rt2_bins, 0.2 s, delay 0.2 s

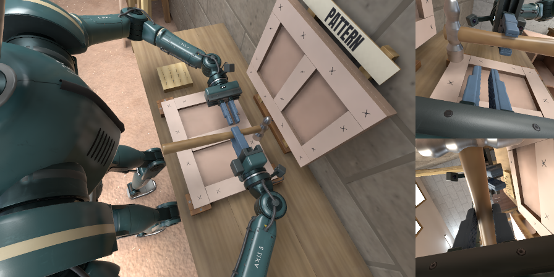R 433 -60 150, 2 100 -9, -7 -9 -99, 23. L 462 2 114, 0 -99 -16, -100 0 0, 13. Base. Camera 253 -263 646, 19 39 -90, 94 -34 5

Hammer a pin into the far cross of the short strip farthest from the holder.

0 111 126 131 133 121 129 254 124 127 132 126 164 129 163 128 128 128
